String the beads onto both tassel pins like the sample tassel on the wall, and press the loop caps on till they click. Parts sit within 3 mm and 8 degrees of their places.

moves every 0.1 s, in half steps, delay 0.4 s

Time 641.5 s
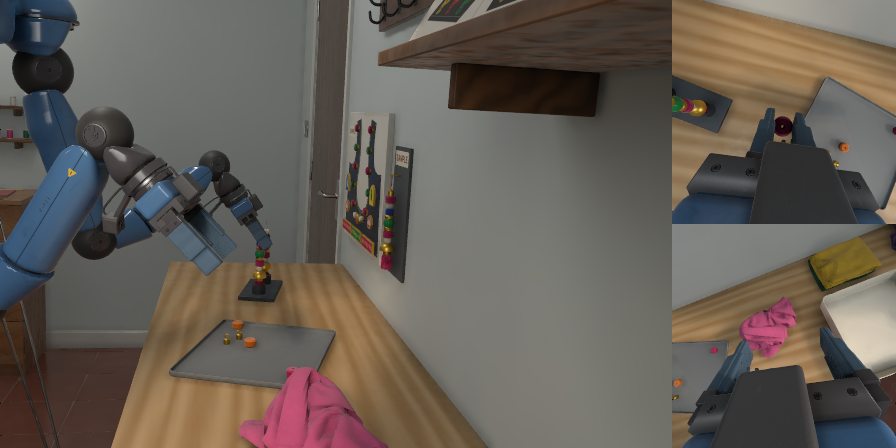C509 R460554473570571497496500400094e369575479 L460582652556582510519500402026e371574605

L486480604502494501500
L486490597
L490498576
L493500551
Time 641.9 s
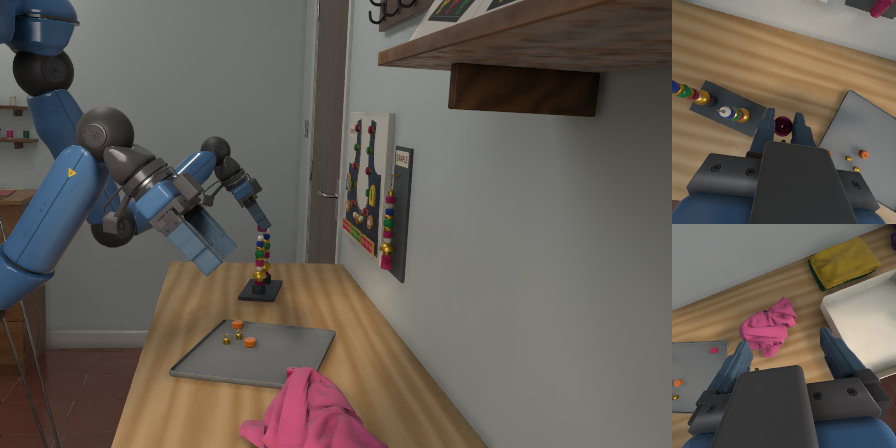C509 R460554473570571497496500400094e369575479 L456574678556582513523500403026e377568619

L496500525500498500500
hold
hold
hold
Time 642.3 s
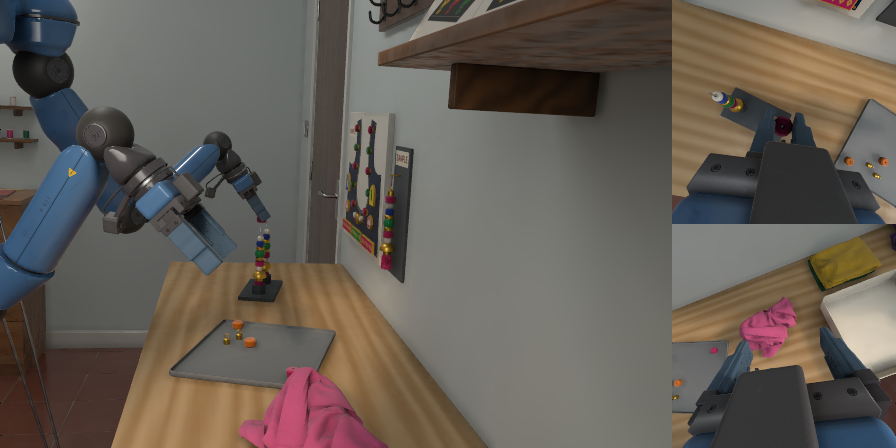C509 R460554473570571497496500400094e369575479 L454574692555582514524500403026e379563628

L498510499
L498520499
L498520499
L500518500
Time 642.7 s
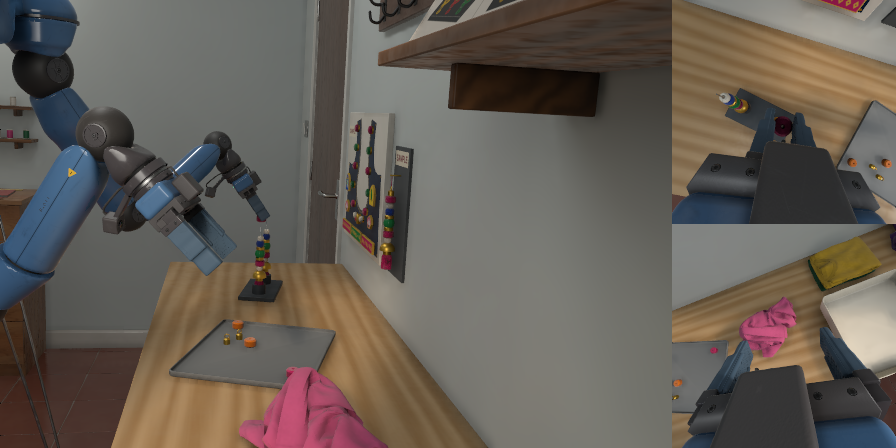C509 R460554473570571497496500400094e369575479 L454573693555582514525500403026e379563629

L500522500
L500526500
L498526499
L498520499500500500513
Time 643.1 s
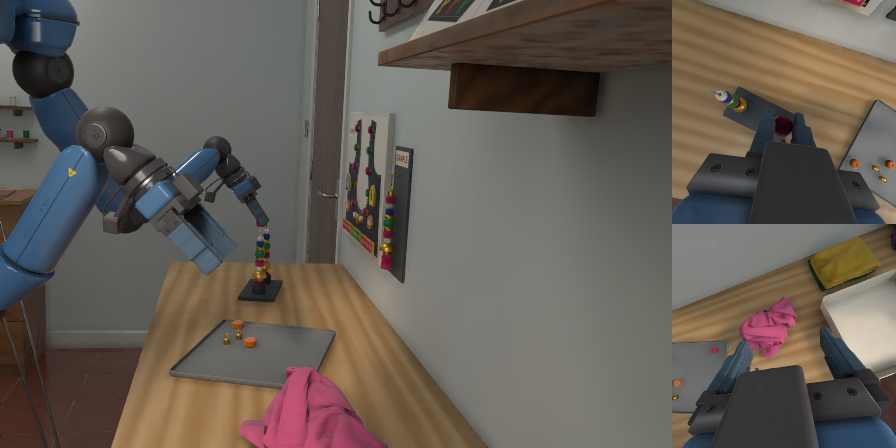C509 R460554473570571497496500400094e369575479 L454578693555582514525500403026e378564627

L500510500
L500502500
hold
hold
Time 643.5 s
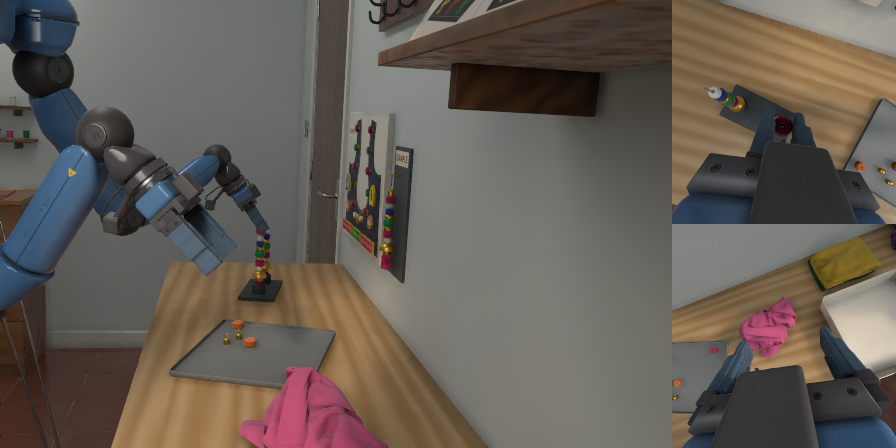C509 R460554473570571497496500400094e369575479 L454583693555582514525500403026e376566626

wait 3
L480500497
L458500489
L436502474
L429504458500502500500
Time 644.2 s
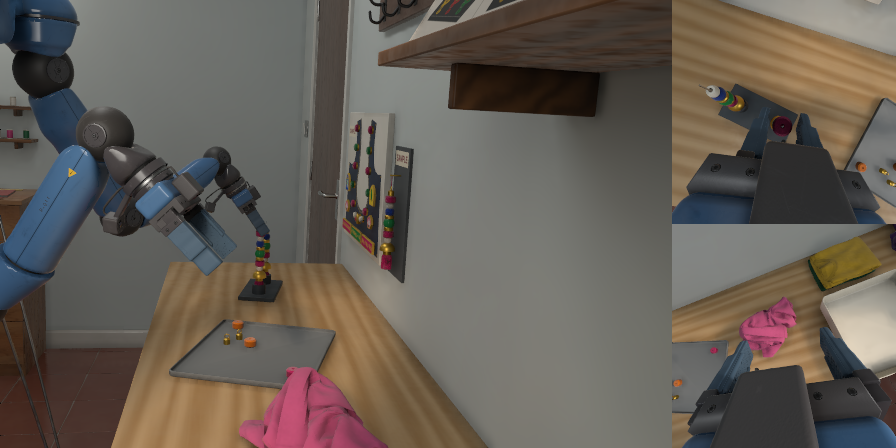C509 R460554473570571497496500400094e369575479 L454584693555582514525500403039e376566626

L453512431500504500500
L489518409500504500500
L518524401500506500500
L532524400500506500500
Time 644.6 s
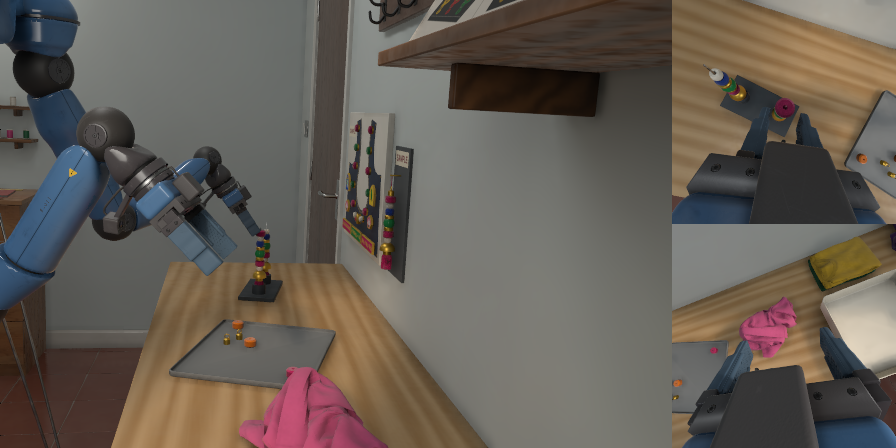C509 R460554473570571497496500400094e369575479 L441584688555582514524500403039e369570619

L536524401500506500500
L535524402498506499500
L533524401498506499500
L533524401500506500500
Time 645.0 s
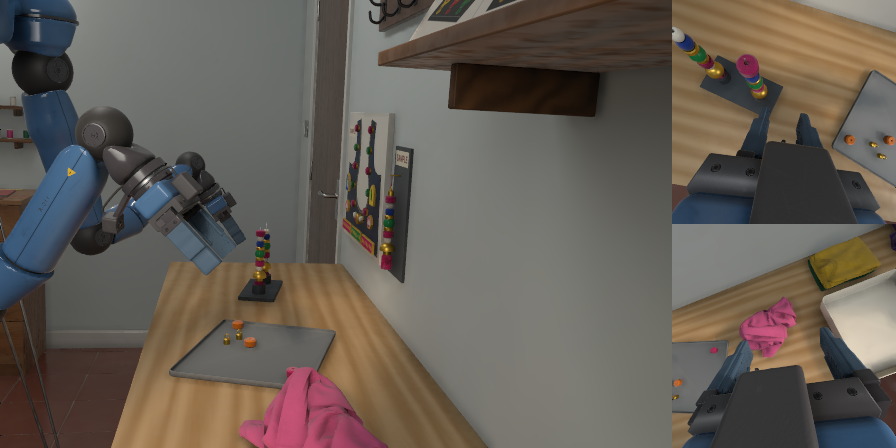C509 R460554473570571497496500400094e369575479 L442588670556582512521500402039e363575605

L533522401500506500500
L533524401499506502500
L535524402498506499500
L535524402498506499500
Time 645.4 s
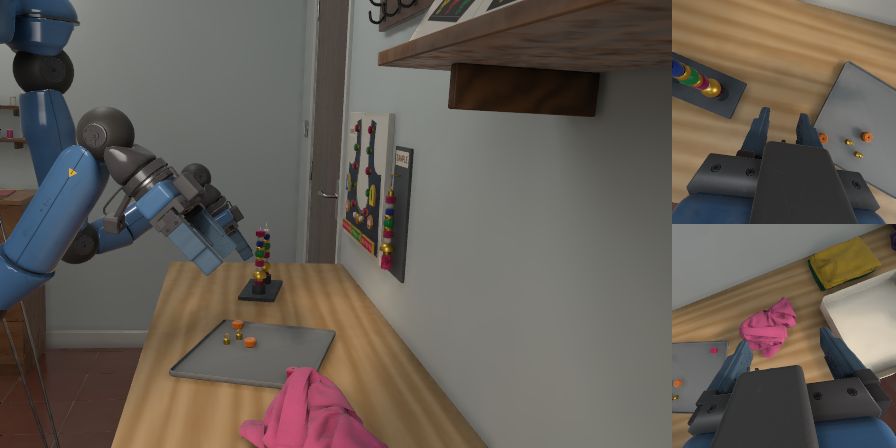C509 R460554473570571497496500400094e369575479 L450594648556582510517500401039e358577596

L533522401500506500500
L533522401500506500500
L533524401498506499500
L535524402498506499500
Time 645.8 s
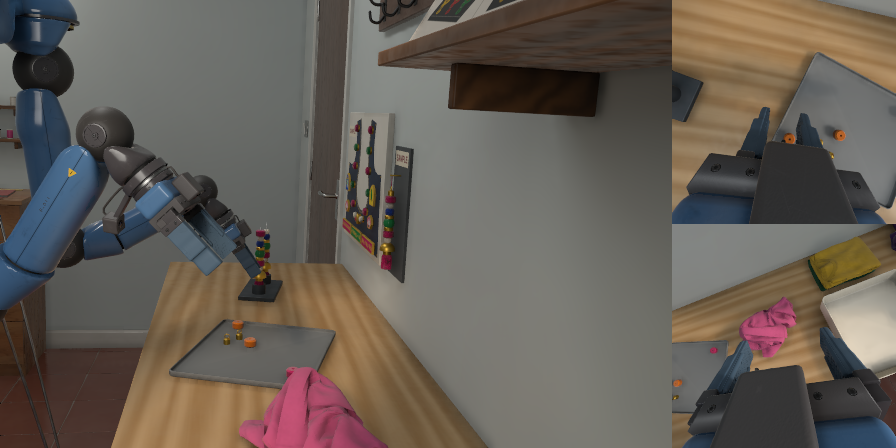C509 R460554473570571497496500400094e369575479 L458599623557582508513500401039e355578592

L534524404500506500500
L535522402500506500500
L533522401498506499500
L533522401498506499500
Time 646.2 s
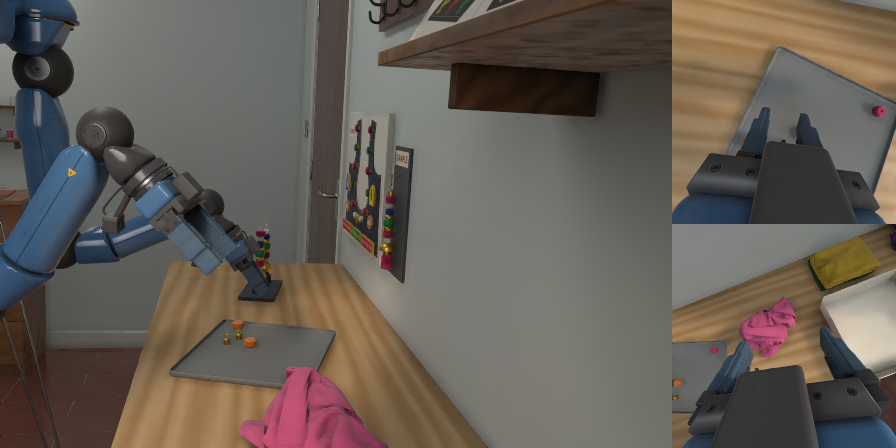C509 R460554473570571497496500400094e369575479 L466605601557582505509500400039e356578590

L535522402499506502500
L534522404499506502500
L531522407500506500500
L528520414500506500500
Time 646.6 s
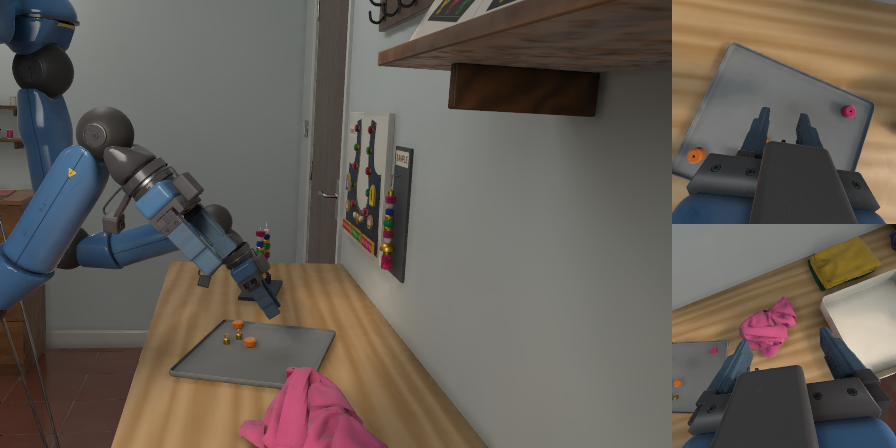C509 R460554473570571497496500400094e369575479 L472610582557582503505501400039e362577588

L523514434498504499500
L515508456
L506504479
L501500496500502500500
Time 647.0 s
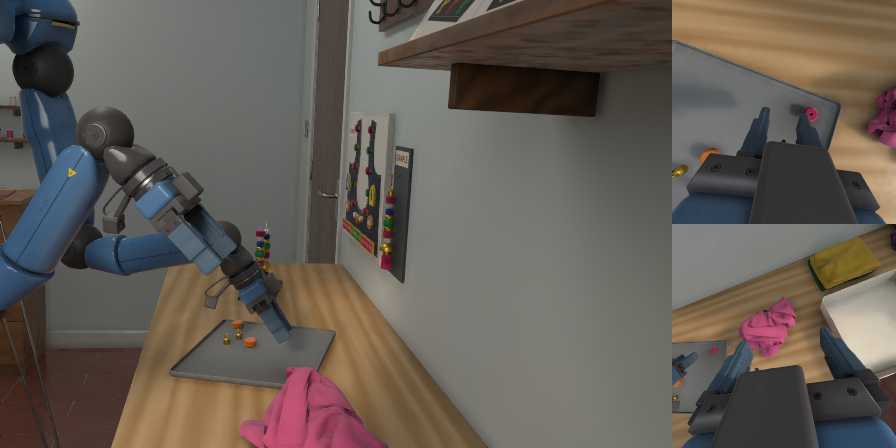C509 R460554473570571497496500400094e369575479 L480615562557582501501501400039e371575582

hold
hold
hold
hold
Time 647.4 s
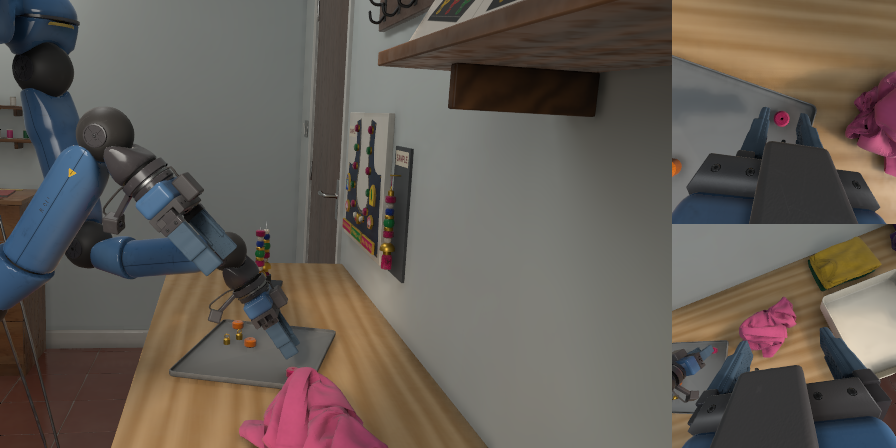C509 R460554473570571497496500400094e369575479 L483616553557582500500500400039e374574580

L508512499
L517526501
L516536500
L508538499
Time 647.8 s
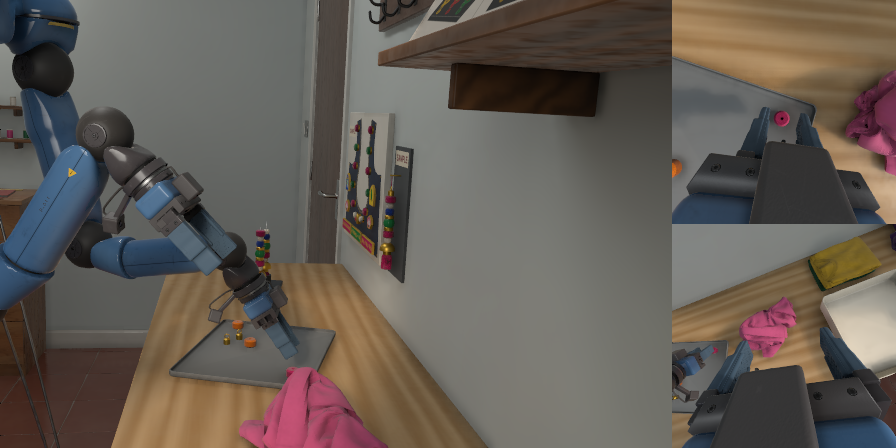C509 R460554473570571497496500400094e369575479 L483616553557582500499500400039e374574580

L500532500
L499522502500500500461
L500512500
L500504500
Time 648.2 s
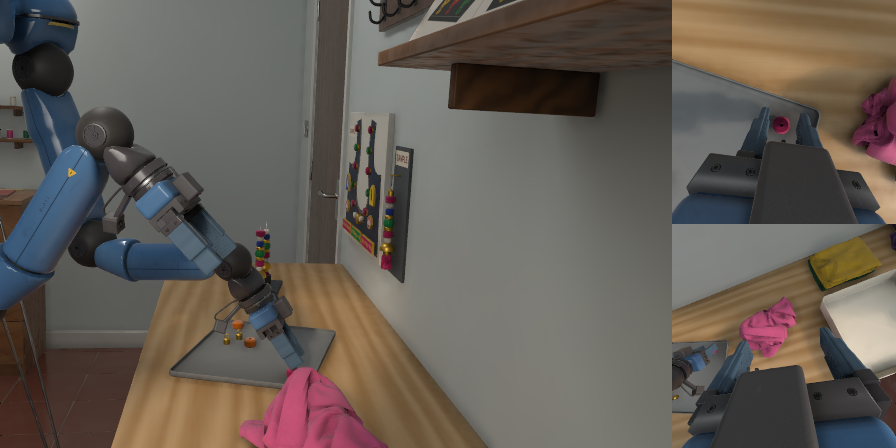C509 R460554473570571497496500400094e369575479 L486624553557582500499500400039e376573580

hold
hold
hold
hold
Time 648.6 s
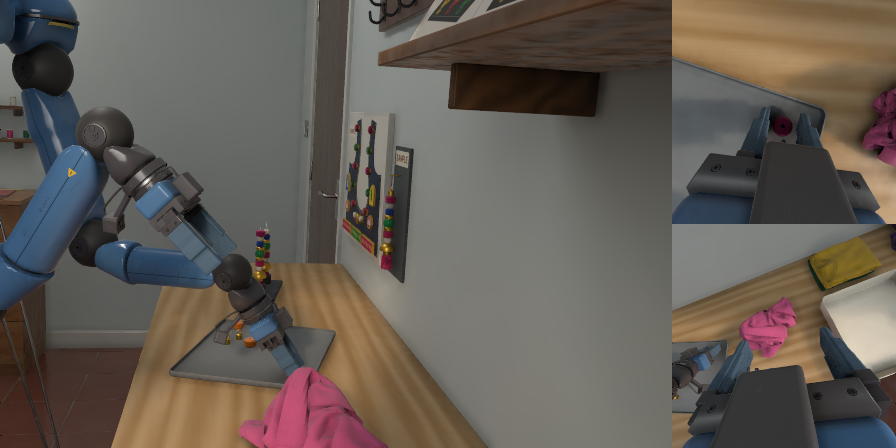C509 R460554473570571497496500400094e369575479 L486627553557582500499500400026e377573579

hold
L500480500
L499458504
L494440523500498500500
L491434547
L487444574500496500500
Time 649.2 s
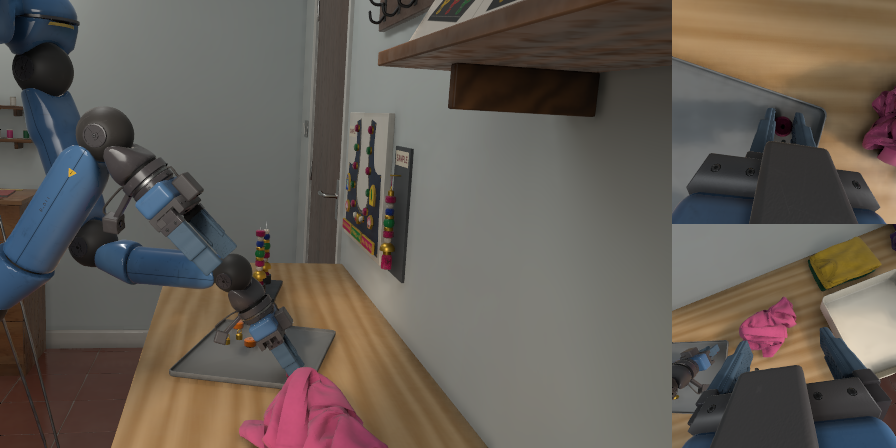C509 R460554473570571497496500400094e369575479 L486625553557582500499500400025e376573580

L484458593500494500500
L483466601500494500500
L483466601500494500500
L481466600
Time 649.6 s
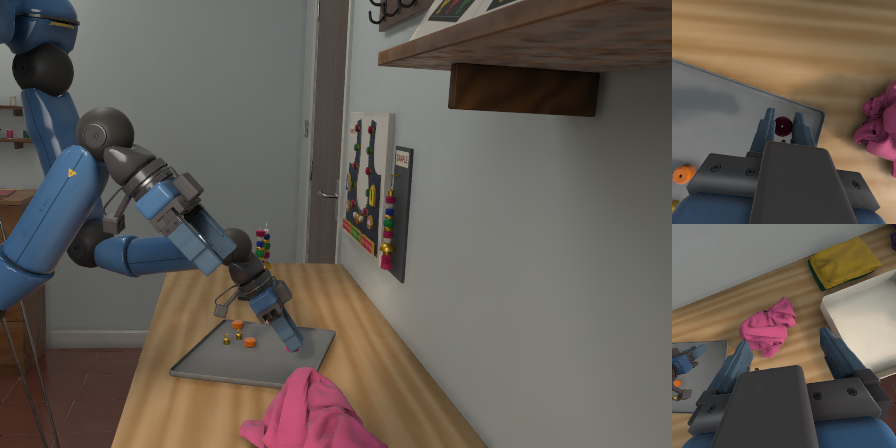C509 R460554473570571497496500400094e369575479 L483611566557582501501500400025e373574583

L481466600500494500500
L483466601
L483466601502494501500
L483466601502494501500
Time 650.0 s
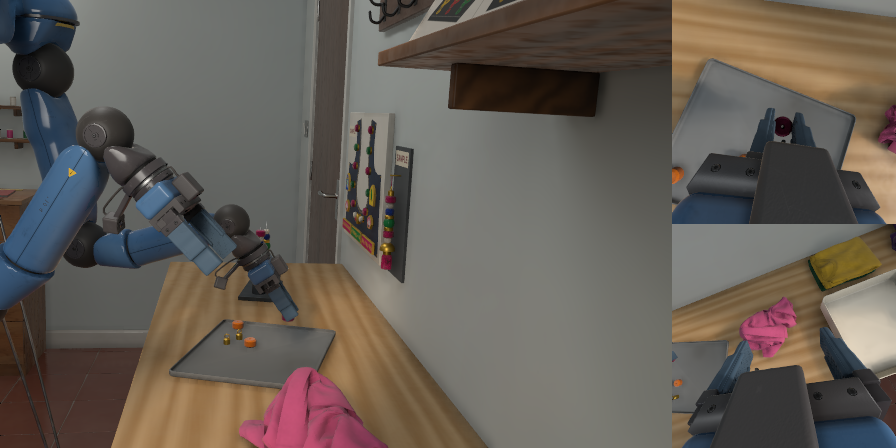C509 R460554473570571497496500400094e369575479 L480605585557582502504500400025e369576588

L483466601500494500500
L483466601500494500500
L481466600503494500500
L482466599503494500500
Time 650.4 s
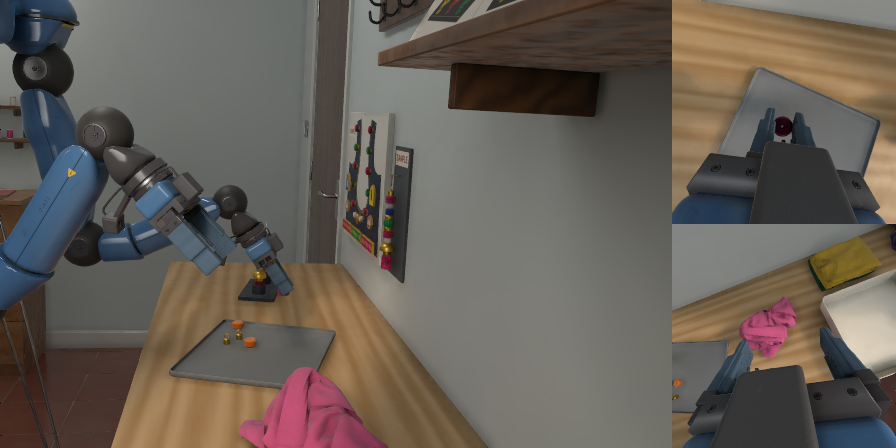C509 R460554473570571497496500400094e369575479 L475596610557582505509500400025e368576592

L484466600500494500500
L483466601
L481466603500496500500
L481466600500494500500
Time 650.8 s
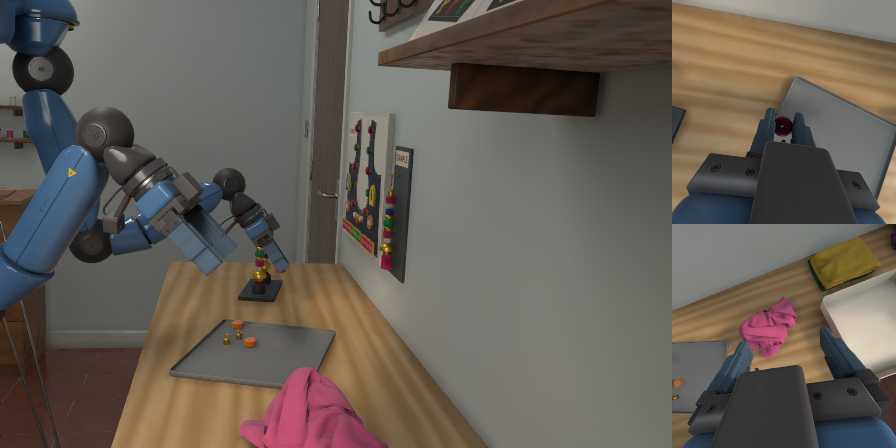C509 R460554473570571497496500400094e369575479 L472590630557582507512500401025e371575598

L481466600502494501500
L481466600502494501500
L483466601500494500500
L483470601500494500500
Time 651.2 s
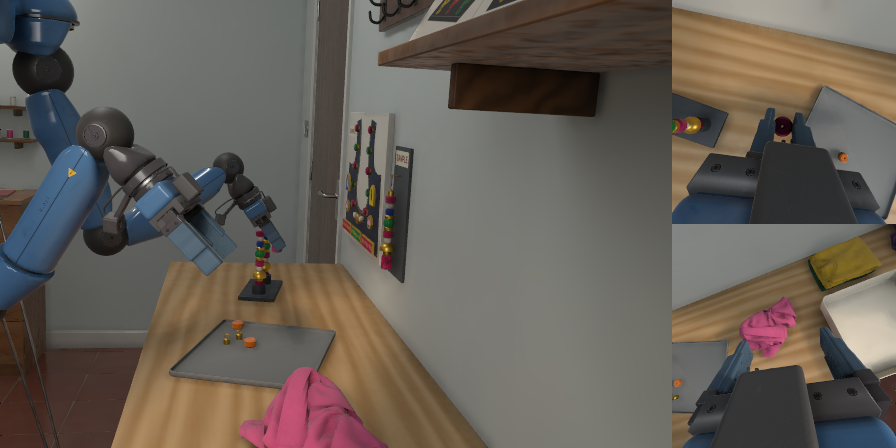C509 R460554473570571497496500400094e369575479 L467582655556582509516500401025e376572608

L481474603500494500500
L480480605
L480488605503496500500
L480496605
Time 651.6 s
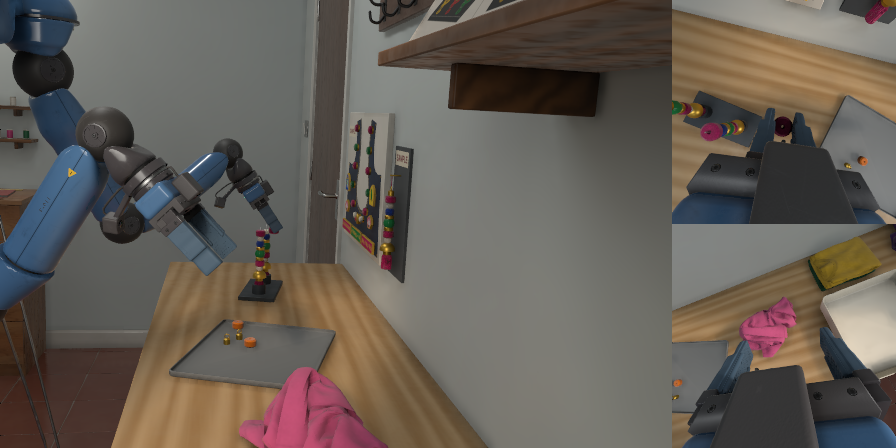C509 R460554473570571497496500400094e369575479 L464575675556582511520500402025e381566620

L480500605500496500500
L481502600
L483502591
L486502571503498500500
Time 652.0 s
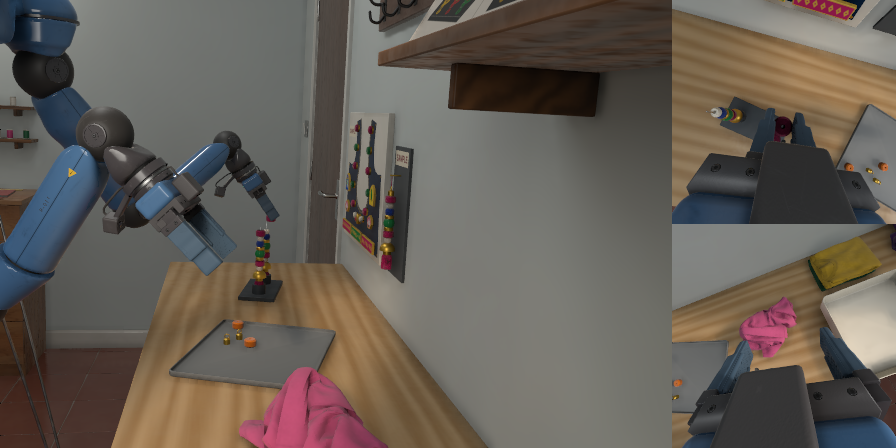C509 R460554473570571497496500400094e369575479 L459573698556582513522500402025e383559633

L492502548
L495500522500498500500
hold
hold
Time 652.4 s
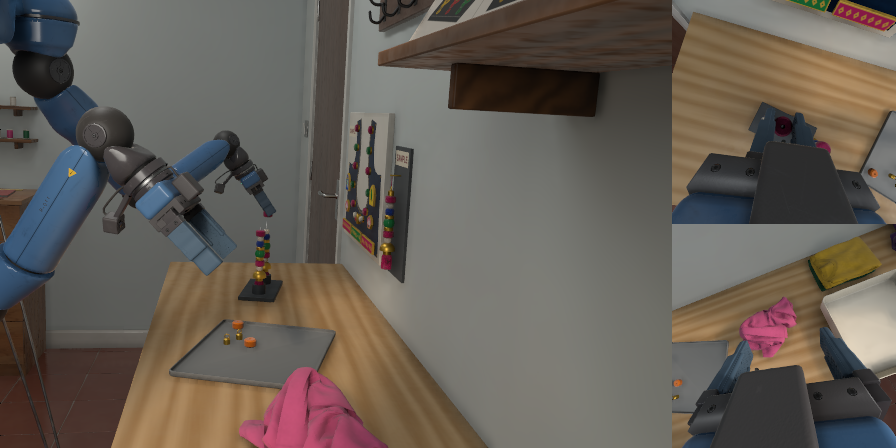C509 R460554473570571497496500400094e369575479 L455574719555582514524500403025e383550645

hold
hold
hold
L500510500
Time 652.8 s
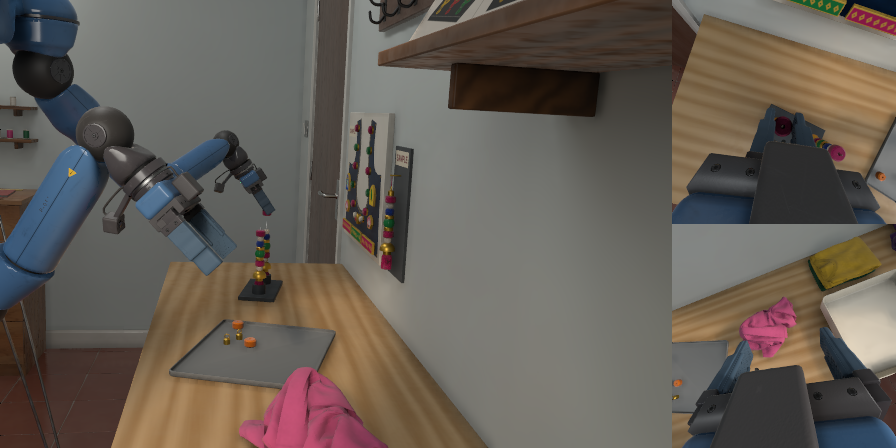C509 R460554473570571497496500400094e369575479 L455573720555582514524500403025e383548647

L500520500
L498522499
L500518500
L500522500
L500526500
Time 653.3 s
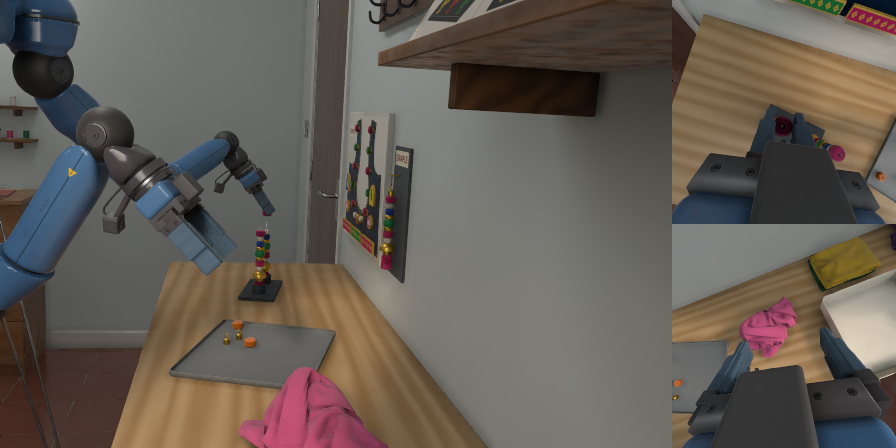C509 R460554473570571497496500400094e369575479 L455575720555582514524500403025e383549646

L500524500
L500520500500500500514
hold
L498504499
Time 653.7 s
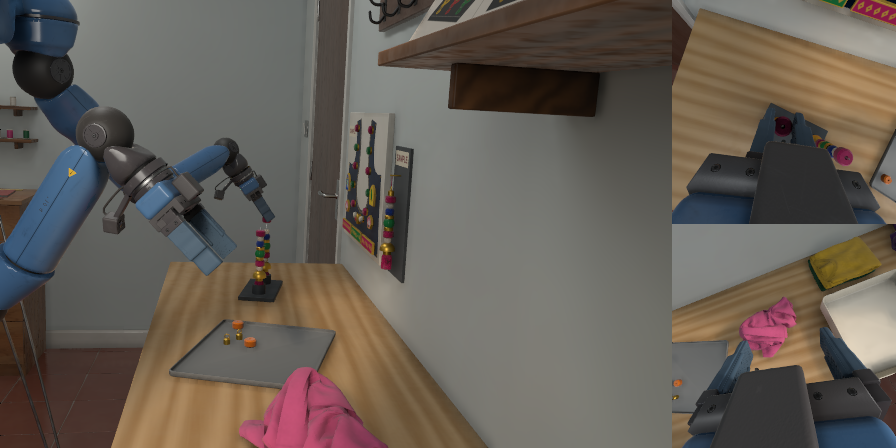C509 R460554473570571497496500400094e369575479 L455580720555582514524500403025e382550645

hold
hold
hold
hold
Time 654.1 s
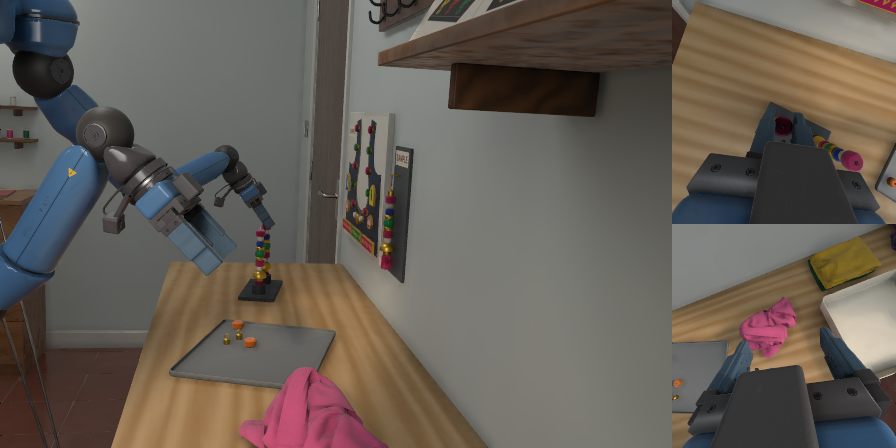C509 R460554473570571497496500400094e369575479 L455584720555582514524500403025e382551645

hold
L481498495
L460498489
L438500478
L424504464500498500482
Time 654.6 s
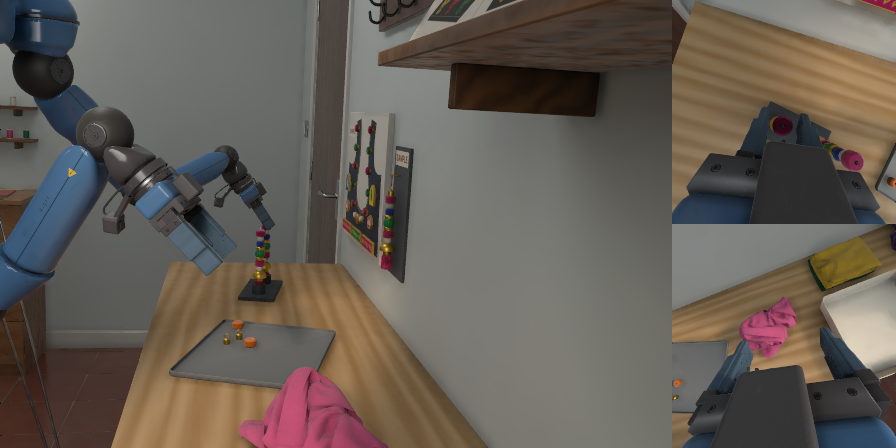C509 R460554473570571497496500400094e369575479 L455584720555582514524500403039e382551645

L439512438500496500500
L467520417500492500500
L491524403500492500500
L506526400500492500500
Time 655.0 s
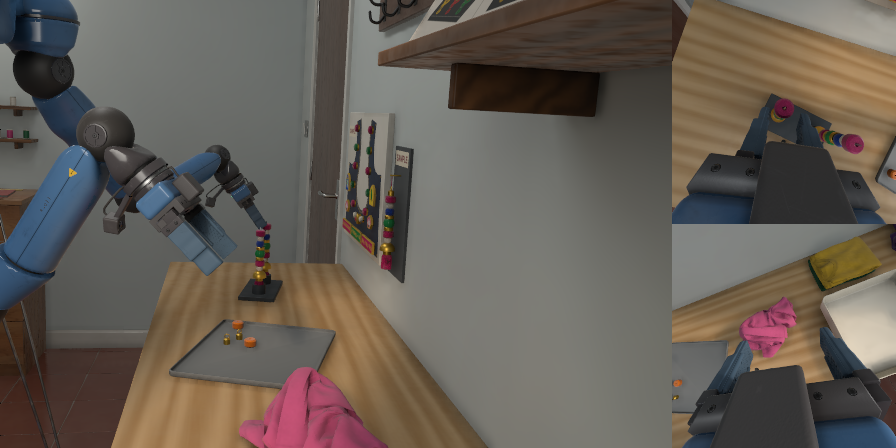C509 R460554473570571497496500400094e369575479 L443584716555582514525500403039e375558639

L513528400500490500500
L513528400500490500500
L511526401497492500500
L511526401498492499500
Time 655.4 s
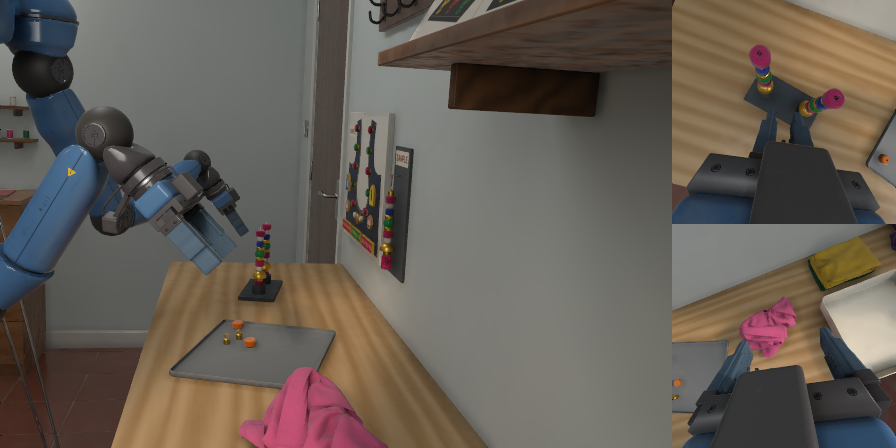C509 R460554473570571497496500400094e369575479 L439589696554582518531500405021e368570621

L511528401500490500500
L511526401500490500500
L512526402500492500500
L512526402500492500500
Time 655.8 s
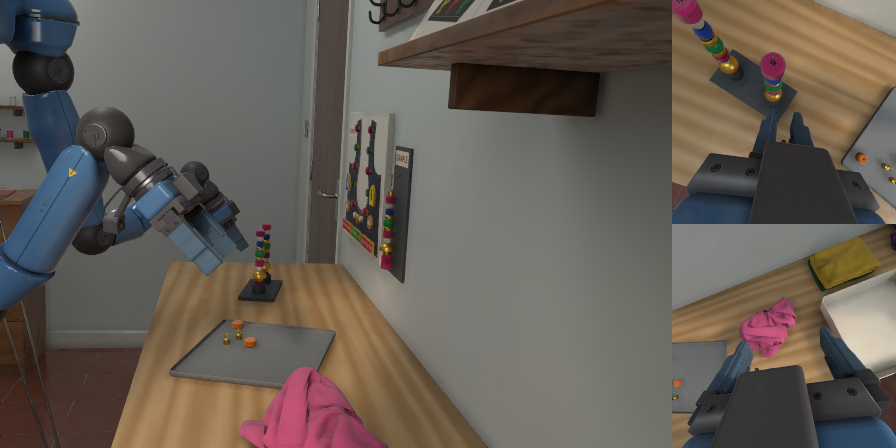C509 R460554473570571497496500400094e369575479 L442595674553582522538500407021e362576605

L511526401500492500500
L511528401498490499500
L511528401498490499500
L511526401500492500500
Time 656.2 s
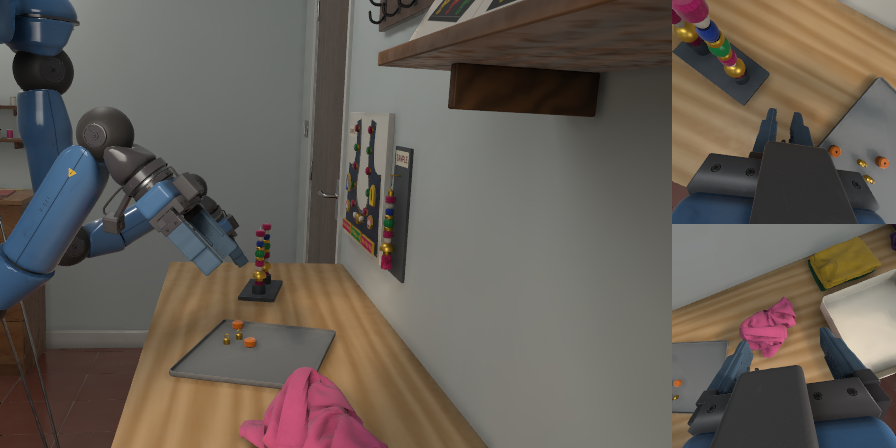C509 R460554473570571497496500400094e369575479 L444601652551582526545501411021e353578592

L509526402500492500500
L511526404497492500500
L511526406497492500500
L509524415498492499500
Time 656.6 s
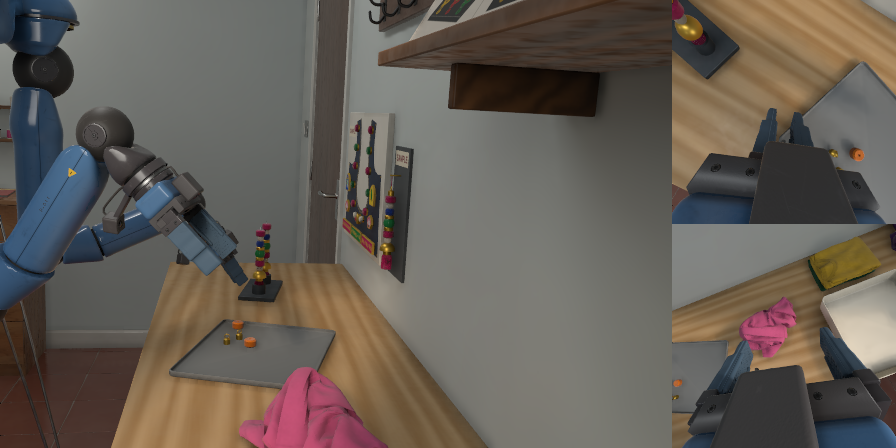C509 R460554473570571497496500400094e369575479 L447607630549582530551501414021e344578588

L507518434498494499500
L504512457500496500500
L503504480
hold
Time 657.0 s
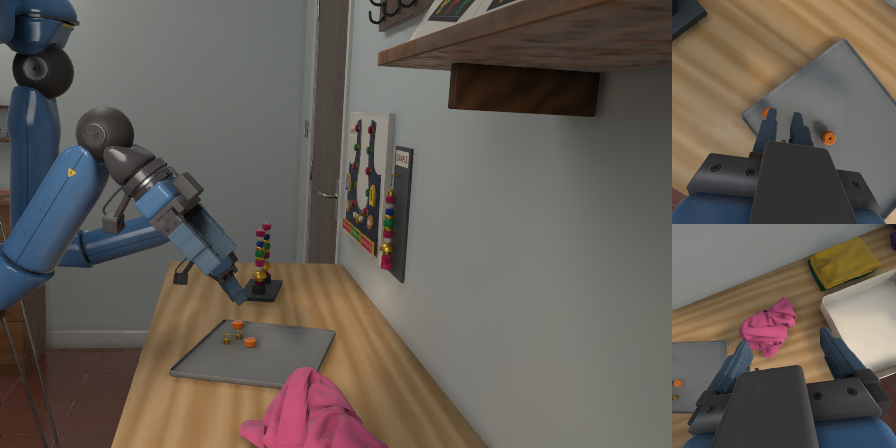C509 R460554473570571497496500400094e369575479 L449612610547582533557500418021e342578589

hold
hold
hold
L506510505499494502500
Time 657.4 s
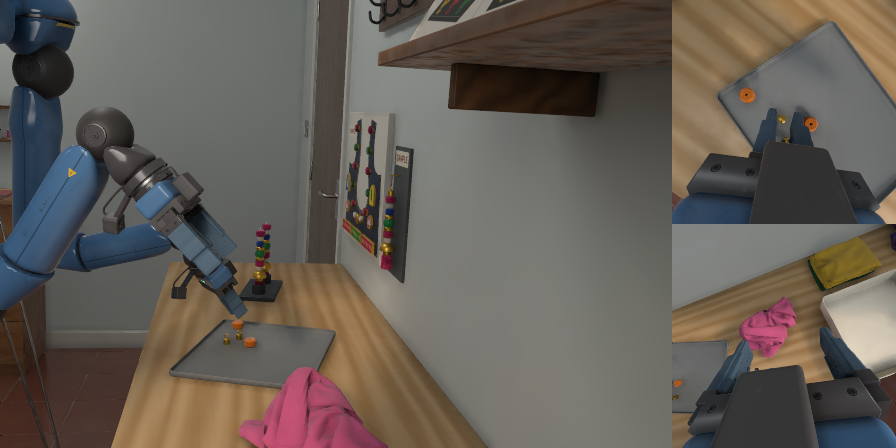C509 R460554473570571497496500400094e369575479 L450614604547582534558500419021e343578590

L512524510499488502500
L512536510500490500500
L509540505501494498500
L502534501
